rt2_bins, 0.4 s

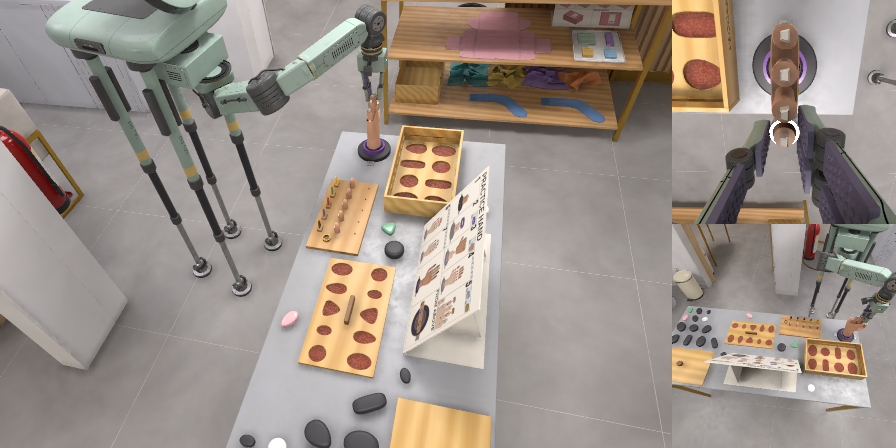R 711 184 212, 0 0 -100, -98 -22 0, 22. Base. Camera 1274 -1027 1125, -36 55 -75, 89 44 -10

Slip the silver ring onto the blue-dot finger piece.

0 128 128 109 128 128 128 220 128 128 128
